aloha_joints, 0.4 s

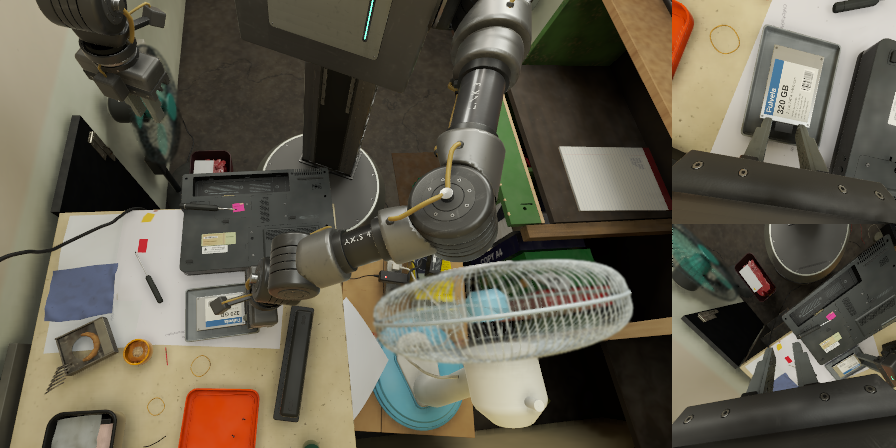R joints 136 34 -124 140 -59 20 -170, 372 -238 987, 0 0 -100, 0 100 0, 25. L joints 89 7 -121 77 -39 3 100, 600 17 744, 16 -31 -94, -89 -45 0, 34. Torso joints 663. Base. Camera 681 157 1529, -38 -3 -92, -32 94 10
[1.554, 0.126, -2.111, 1.343, -0.684, 0.045, 1.741, 0.31, 2.367, 0.594, -2.156, 2.437, -1.028, 0.353, -2.969, 0.22, 0.663, 0.000, 0.000, 0.000]

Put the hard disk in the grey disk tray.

[1.582, 0.138, -2.094, 1.376, -0.707, 0.046, 1.756, 0.31, 2.368, 0.594, -2.155, 2.438, -1.028, 0.352, -2.967, 0.22, 0.663, 0.000, 0.000, 0.000]
